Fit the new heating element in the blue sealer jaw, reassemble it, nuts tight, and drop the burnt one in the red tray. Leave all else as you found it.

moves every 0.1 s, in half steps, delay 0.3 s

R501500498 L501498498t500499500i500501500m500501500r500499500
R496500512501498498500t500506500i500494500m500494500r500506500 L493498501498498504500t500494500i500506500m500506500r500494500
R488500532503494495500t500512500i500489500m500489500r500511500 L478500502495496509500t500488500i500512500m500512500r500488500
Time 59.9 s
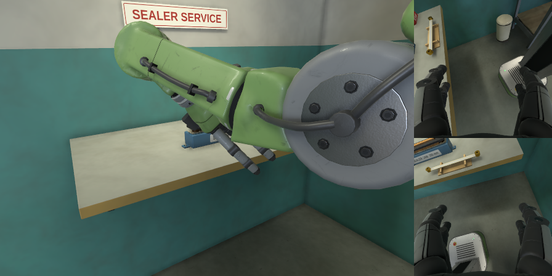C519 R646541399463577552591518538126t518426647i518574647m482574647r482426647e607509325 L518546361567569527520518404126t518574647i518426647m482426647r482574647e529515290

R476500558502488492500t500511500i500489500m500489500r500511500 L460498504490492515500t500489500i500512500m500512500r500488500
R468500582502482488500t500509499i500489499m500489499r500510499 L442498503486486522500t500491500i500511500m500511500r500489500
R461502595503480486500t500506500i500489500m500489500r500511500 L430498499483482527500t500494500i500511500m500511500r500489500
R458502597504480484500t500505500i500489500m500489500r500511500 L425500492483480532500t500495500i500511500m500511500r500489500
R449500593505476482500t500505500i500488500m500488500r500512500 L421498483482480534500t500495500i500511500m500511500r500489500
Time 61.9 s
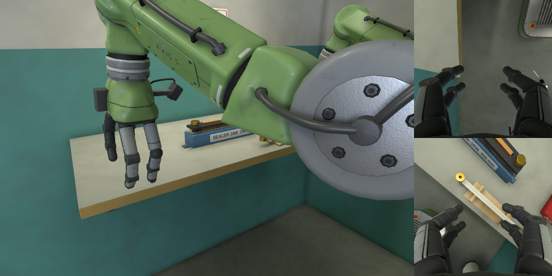C519 R571545437470590531527477594070t518457647i518543647m482543647r482457647e617513349 L465547341485598513558519421070t518544647i518457647m482457647r482543647e529515287

R421502427501464489500 L501498498
R430502418501466489500
R438502413500466491500
R441502410498466490500
R444502409498468490500
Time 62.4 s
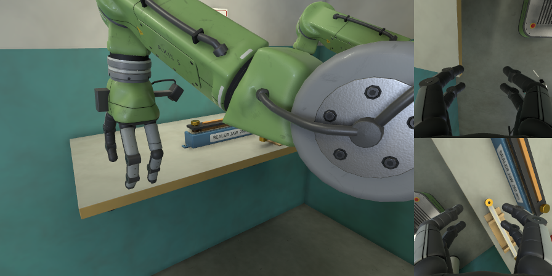C519 R548546422473593524492473596070t518457647i518543647m482543647r482457647e610511350 L465547340484598512558519421070t518544647i518457647m482457647r482543647e529516287

R444504409499468493500
R444504409499466493500
R446502410499466493500
R453500426498472495500
R466502444497480496500
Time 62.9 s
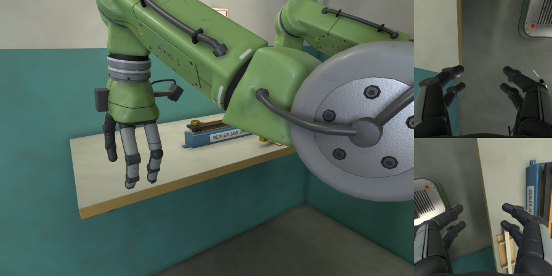C519 R532547397476596516461475589070t518457647i518543647m482543647r482457647e607510345 L465547340485598512558519421070t518544647i518457647m482457647r482543647e529516287

R481500467498488499500
hold
hold
hold
R503500499
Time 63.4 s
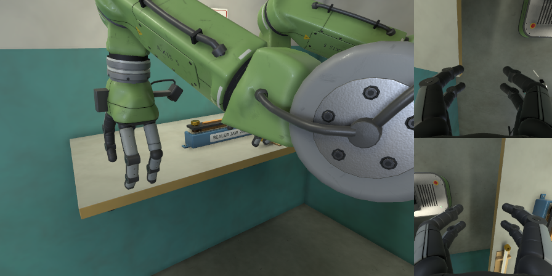C519 R522547382477597511443477579070t518457647i518543647m482543647r482457647e603509344 L465548340485598512558519421070t518544647i518457647m482457647r482543647e529516287

hold
L504498497
hold
Re488522505
Re488522505
hold
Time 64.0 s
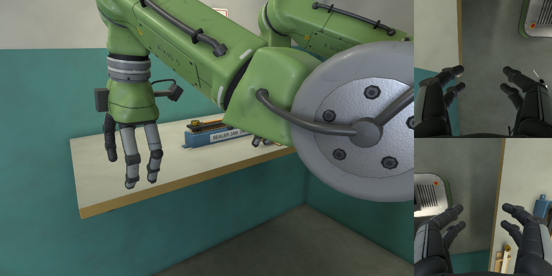C519 R522548382477597511443477579070t518457647i518543647m482543647r482457647e603509343 L465547340485598512558519421070t518544647i518457647m482457647r482543647e529516287

hold
Re494508503 B505496499
Re494508503 B513490497
Re494508503 B521482495
B529476493
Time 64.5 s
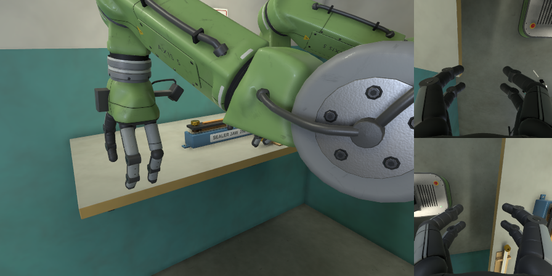C519 R522548382477597511443477579070t518457647i518543647m482543647r482457647e603510344 L465547340485598512558519421070t518544647i518457647m482457647r482543647e529516287

B536470491
B543465490
B547461489
B550459489
Re494508503 B551457488
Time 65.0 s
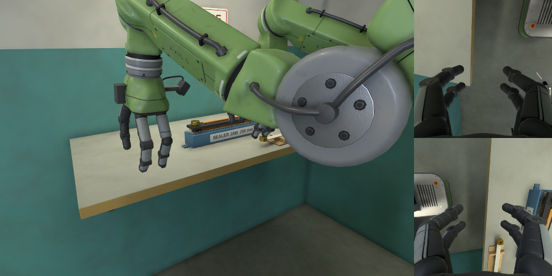C519 R525547399477597512445477580070t518457647i518543647m482543647r482457647e605511359 L467547358485598513556519420070t518544647i518457647m482457647r482543647e530516304

R502496496500500500500 B552456487
B551457487
B549459488
B546462490
B542466491
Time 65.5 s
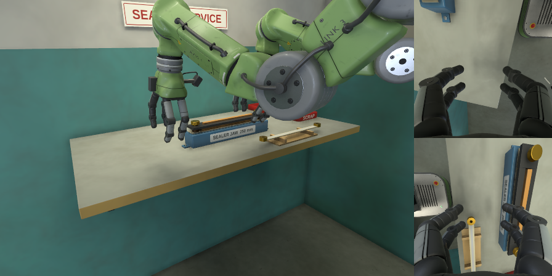C519 R532547437478597512449478583070t518457647i518543647m482543647r482457647e610510394 L472548399486598513553519417070t518544647i518457647m482457647r482543647e533516342

B535472492
B528477493
R500498491 B520483495
B512490497
hold
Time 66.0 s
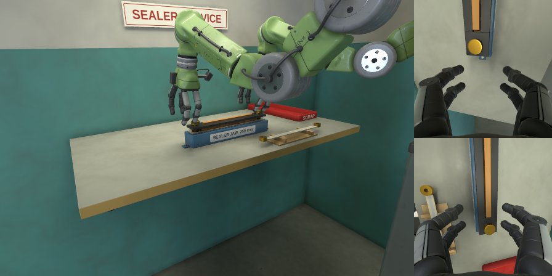C519 R540548471478597513452478585070t518457647i518543647m482543647r482457647e616510423 L479547435486598513549519415070t518544647i518457647m482457647r482543647e538516374

hold
hold
hold
hold
hold
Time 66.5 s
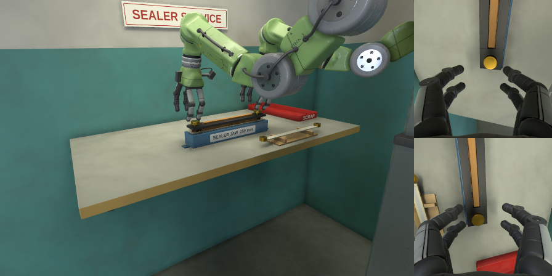C519 R543547478478597513453478585070t518457647i518543647m482543647r482457647e618510430 L481547443486598514549519415070t518544647i518457647m482457647r482543647e539516382

hold
hold
hold
hold
R503500499497510501500t500504500i500496500m500496500r500504500 L503498499496524503500t500496500i500504500m500504500r500496500
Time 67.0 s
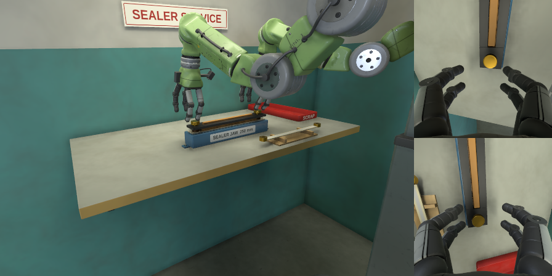C519 R542548478479597513453478585070t518457647i518543647m482543647r482457647e618510431 L481548443486598514549519415070t518544647i518457647m482457647r482543647e539516382

R504500502494522499500t500509500i500491500m500491500r500509500 L504500500491550504500t500491500i500509500m500509500r500491500
R507500504488536498500t500512500i500488500m500488500r500512500 L506502501486576509500t500488500i500512500m500512500r500488500
R508500502486548497500t500512500i500488500m500488500r500512500 L506500501485594510500t500488500i500512500m500512500r500488500
R510502503484556496500t500512500i500488500m500488500r500512500 L506500501484602509500t500487500i500512500m500512500r500488500
R511500501484562496500t500511500i500488500m500488500r500512500 L507498499484606509500t500488500i500512500m500512500r500488500
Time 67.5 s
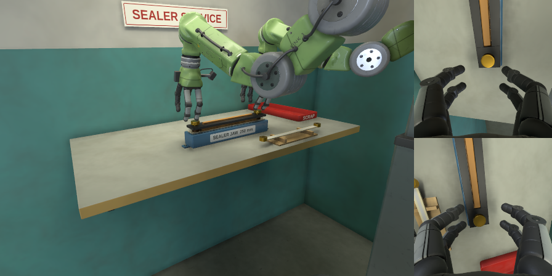C519 R542548478480597513459480589063t518461647i518540647m482540647r482460647e618510431 L481547443487598513532517407063t518540647i518460647m482460647r482540647e539515383

R510500503487564495500t500510497i500486496m500486496r500514496 L509500500486606509500t500490497i500514496m500514496r500486496
R510502503488564493500t500502500i500498500m500498500r500502500 L508500502487606507500t500497500i500502500m500502500r500498500
R510502503488564493500t500502499i500497499m500497499r500503499 L508500502487606507500t500497499i500503499m500503499r500497499
R510502503488564493500t500513496i500482494m500482494r500518494 L506500501487606507500t500486495i500518494m500518494r500482494
R510500503490560493500t500500501i500500501m500500501r500500501 L507500499487606507500t500501500i500500501m500500501r500500501
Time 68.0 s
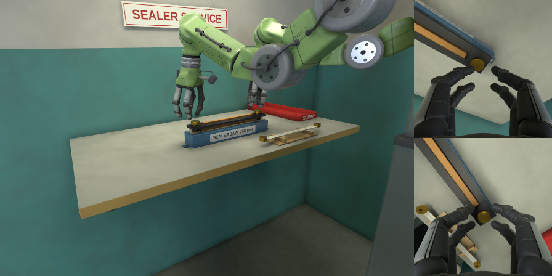C519 R545548479489599507509494599026t518479646i518521646m482521646r482479646e615505433 L482548443490599511443503418025t518521647i518479646m482479646r482521646e539511383

R510502503493554492500t500505499i500493498m500493498r500507498e487488511 L507500499488606505500
R507508499495540493500t500493503i500510504m500510504r500490504 L507500499489608503500
R504514500497526496500 L506500501491608504500t500503501
R504518500499514497500 L509500500491606504500
R503516499 L509498500492608502500
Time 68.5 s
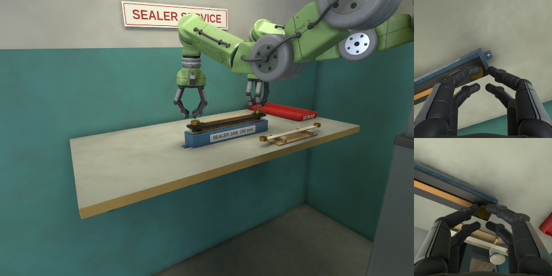C519 R547549480498600501561500579013t518484645i518513644m482513644r482486644e611499436 L484548443493600507400493501016t518517645i518485645m482485645r482516645e538505383

R503510499t500499500i500501500m500501500r500499500 L506500501493608501500
L506500501493608501500
L507500499494606499500
L507500499494604499500e496496507
L507502499496598500500
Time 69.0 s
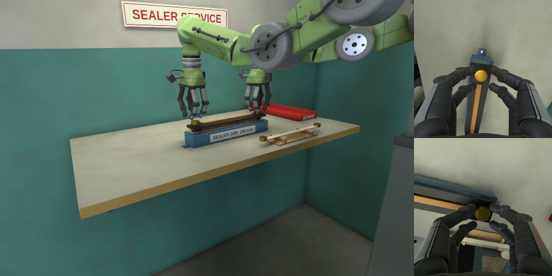C519 R547553480501600500570500571023t518480647i518520647m482520647r482480647e611500437 L485549444497600504447495585024t518520646i518480647m482480647r482520647e538500384

R501498498 L506506501496586498500e496502507
L504514500499556497500
L503522499500526500500
L503516499
hold
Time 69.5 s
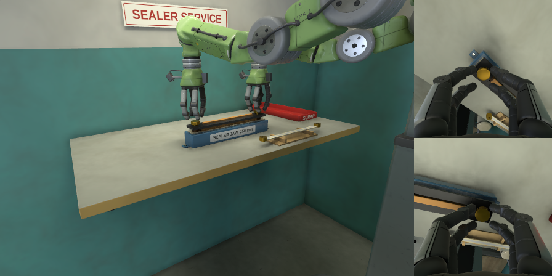C519 R547553480501600500570500571023t518480647i518520647m482520647r482480647e611500437 L487550444500600500535500594024t518520646i518480647m482480647r482520647e537498386

hold
hold
hold
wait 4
R504498497
hold
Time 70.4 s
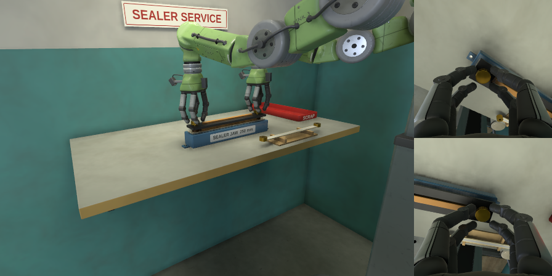C519 R547553480501600500570500571023t518480647i518520647m482520647r482480647e610500437 L487553444500600500546500589024t518520646i518480647m482480647r482520647e537499386

R504498497
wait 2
R500502500t500503500i500497500m500497500r500503500 L501500498t500498500i500503500m500503500r500497500
R500506500t500505500i500495500m500495500r500505500 L500504500t500496500i500505500m500505500r500495500
R500508500t500505500i500495500m500495500r500505500 L502508501t500496500i500505500m500505500r500495500
R503510499t500505500i500495500m500495500r500505500 L503510499t500496500i500505500m500505500r500495500
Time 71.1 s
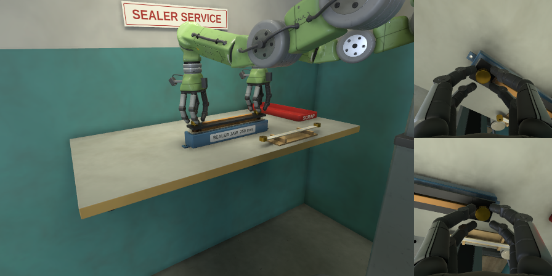C519 R548553480500600500570500571023t518480647i518520647m482520647r482480647e611500437 L487553444500600500546500589024t518520646i518480647m482480647r482520647e537499386

R503506499t500505500i500495500m500495500r500505500 Lt500496500i500505500m500505500r500495500
R503502499500496500500t500505500i500495500m500495500r500505500 L502502496500496500500t500496500i500505500m500505500r500495500
R503498499499470502500t500501500i500495500m500495500r500505500 L503500499500470500500t500496500i500505500m500505500r500495500
R503500499499440502500t500499500i500494500m500494500r500506500 L503498499500440500500t500496501i500505500m500506500r500499500
R503500499500414500500i500499500m500494500r500501500 L503498499500414500500t500498499i500504498m500505498r500496498
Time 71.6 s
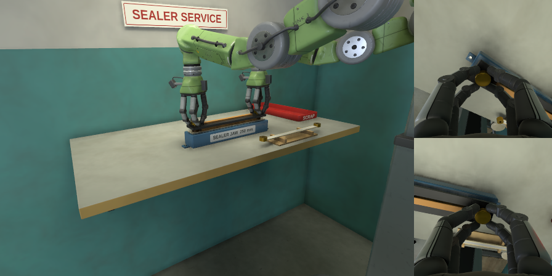C519 R547555480501600500570500571010t518487647i518513647m482513647r482486647e611501437 L487555444500600500546500589012t518515646i518487647m482487647r482514647e537500386

R501498498502394501500t500502499i500497499m500498499r500503499 L501498498500394500500t500494497i500510495m500511495r500490495
R502500496500386500500t500507498i500491496m500492496r500510496 L501498498500386500500t500490494i500515491m500516491r500484492
R502500496500386500500t500511495i500484492m500486492r500517492 L502498501500386500500t500490495i500516492m500517491r500483492
R501498498500384500500t500513494i500480490m500482490r500520490 L502496501500384500500i500514493m500515492
R503498499500384500500r500518491 L501494498500384500500i500515494m500516493
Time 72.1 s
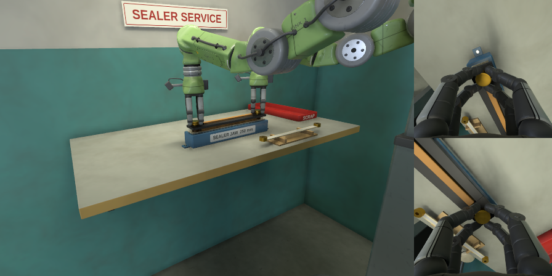C519 R547555480500600500507500600006t519489647i518511647m482509647r482489647e611503437 L487555444500600500477500597002t519510646i518492646m482492646r482509646e537503386

R501496498500384500500m500484492 L501496498500384500500i500515493
R502496496500384500500 L501496498499384502500
R504496497500384500500 L501496498499386502500m500516492
R504496497500384500500t499508496 L501496498500386500500
R504496497500384500500 L501496498500384500500
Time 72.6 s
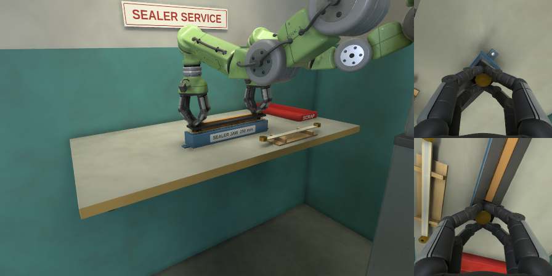C519 R547555480500600500416500554000t520494645i518509646m482506645r482493646e610507437 L487556444501600500404500526000t519508645i518493645m482493646r482508645e536508387

R504496497500386500500 L501496498499384502500
R504496497500386500500 L501496498499384502500
R504496497500384500500 L501496498500384500500
R504496497500384500500 L502496496500384500500
R504496497500386500500 L502496496500386500500e496504503
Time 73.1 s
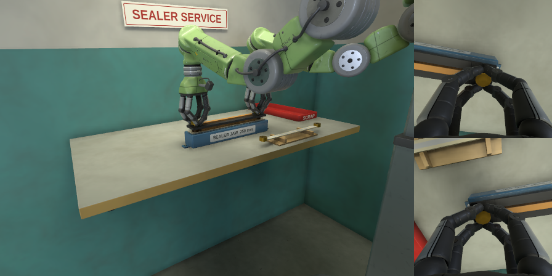C519 R547555480500600500412500453000t520494645i518509646m482506645r482493646e610510437 L487555444500600500430500428000t519508645i518493645m482493646r482508645e536513388

R505496498502384501500 L502496496500386500500
R504496500502384501500 L502496496500384500500e498498504
R504496500500384500500e495504504 L502496496500384500500e499494502
R504496500500388500500e495496504 L502496496499388502500e499494502
R504496500502406501500 L504496497499404502500
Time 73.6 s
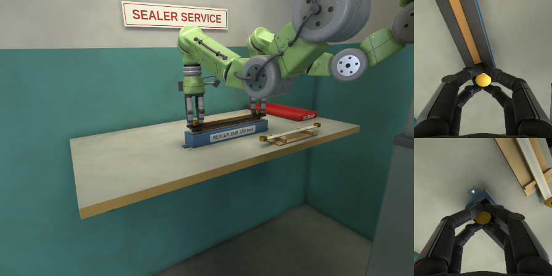C519 R547555480500600500500500400000t520494645i518509646m482506645r482493646e609514438 L487555444500600500529500404000t519508645i518493645m482493646r482508645e535516388

R503496499502428501500 L504496497500426500500
R503496499502460501500 L504496497500460500500
R503496499500486500500 L504496497500486500500
R503496499500498500500
Rt499505498i500487494m500490496r500511495
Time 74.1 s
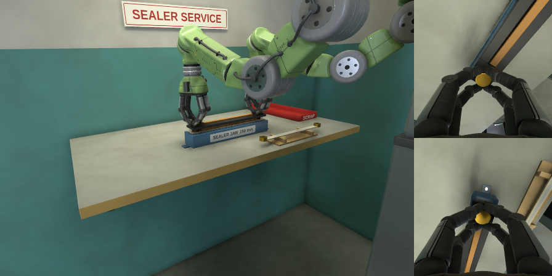C519 R547555480500600500574500433000t520494645i518509646m482506645r482493646e609515438 L487555444500600500591499458000t519508645i518493645m482493646r482508645e535516389

Ri500486494m500490495 Lt499494498i500511495m500512495r500488495
R503494499t499502499i500491496m500495497r500507497 L504494497t500498499i500504498m500504498r500496498
R503492499t499495500i500501498m500504499r500497499 L504490497t500501500i500499500m500499500r500501500
R502490501t499491501i500507500m500510501r500491500 L503488499i500499500
R502488501t499491501i500508500m500511501r500490500 L503488499t500502499i500499499m500499499r500501499
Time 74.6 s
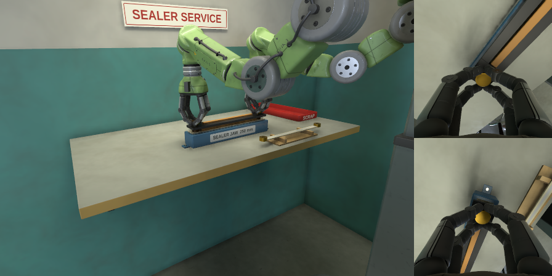C519 R547555479500600500576500435000t520493645i518509647m482506645r482493646e609515438 L487555444500600500592500461000t519509645i518493645m482493646r482508646e535517389

R504490500t499492502i500507501m500510502r500491501 L504490497t500502499i500499499m500499499r500501499
R505496498500504500500t499497501r500496501 L504492497500506500500t500504499i500497499m500497499r500503499
R504498497500528500500t499500500i500501500m500501500r500499500e499502502 L503496499500528500500t500503501m500496500e501486498
R501498498500556500500t500501500i500499500m500499500r500501500 L503500499500558500500t500501500m500497500
R501498498500582500500 L503500499500586500500t500501501i500496501m500496501r500503501
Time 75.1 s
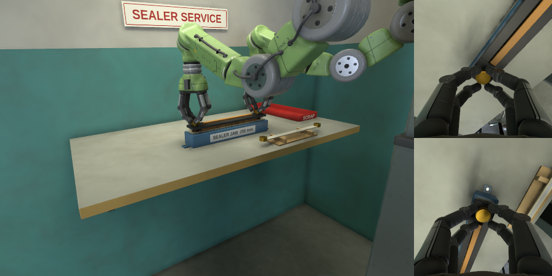C519 R547553480500600500576500435019t519482647i518518647m482518647r482482646e608514438 L487553444500600500592500460006t519512644i518489646m482490646r482511645e534516389

R503500499500600500500 L503500499500604500500t499502501r500503501
R503500499500608500500m500499500 L501498498500610500500i500497501r500503501
R503498499500610500500 L501498498500612500500i500498501m500498500
R503498499500612500500 L503498499500612500500t500501501
R503498499500612500500 L503498499500612500500m500499500
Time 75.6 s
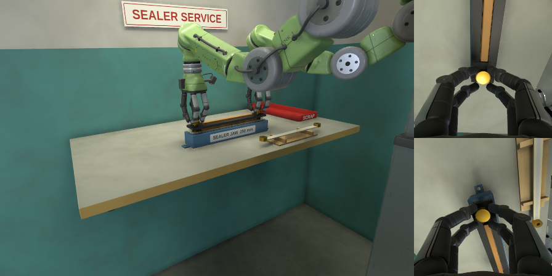C519 R547553480500600500519500402018t518483647i518517647m482518647r482483646e609513438 L487553444500600500545500411014t519515646i518485646m482485646r482515646e535512388

R501498498500612500500 L503498499500614500500i500499500
R501498498502610501500 L501498498500614500500
R503500499500610500500 L501498498502612501500
R503498499500610500500 L503498499500612500500
R503498499500610500500 L503498499500612500500
